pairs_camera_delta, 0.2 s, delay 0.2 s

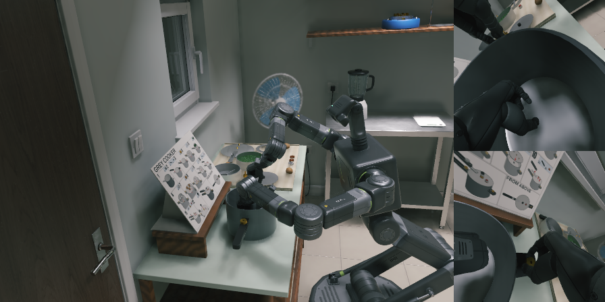R 130 151 1658, 7 92 39, -73 -22 64, 4, tips 16 34 123, 16 61 125, 7 45 62, -10 43 56, -22 42 51. L 105 302 1588, 8 97 24, 7 23 -97, 20, tips 15 -23 125, 16 -72 126, 6 -43 75, -10 -40 66, -22 -39 60. Base. Camera 911, -7 -92 -38

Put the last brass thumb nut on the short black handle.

R: position x=+3 y=+0 z=+3 rotation rx=+2.1 ry=+21.6 rz=+7.8 grip=-4 thumb thumb_x=-5 thumb_y=+10 thumb_z=-3 index index_x=+2 index_y=-13 index_z=-5 middle middle_x=+0 middle_y=+0 middle_z=+0 ring ring_x=+0 ring_y=+0 ring_z=+0 little little_x=+1 little_y=-1 little_z=+0 | L: position x=+1 y=+20 z=+3 rotation rx=-2.4 ry=+0.2 rz=-0.5 grip=+8 thumb thumb_x=+0 thumb_y=+0 thumb_z=+0 index index_x=-3 index_y=-16 index_z=+1 middle middle_x=+0 middle_y=+0 middle_z=+0 ring ring_x=+0 ring_y=+0 ring_z=+1 little little_x=+0 little_y=-1 little_z=+0 | base forward=+0 left=+0 turn_left=+0.0
